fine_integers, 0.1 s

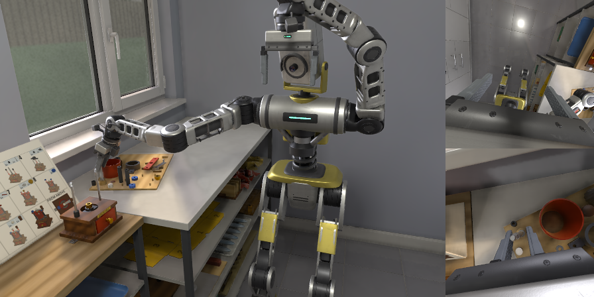R 240 -779 92, 5 -47 -88, -99 -10 0, 28. L 403 13 485, 0 0 -100, 0 -100 0, 110. Base. Camera 1306 192 624, -88 -35 -33, -36 93 -3
23959,-77858,9151,20585,-18538,5139,2816,40341,1330,48532,31403,7,15,11000,0,0,0

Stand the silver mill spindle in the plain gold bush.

24056,-77820,6464,20586,-18525,5149,2816,40349,1342,48529,31405,9,14,11000,-8,1,0
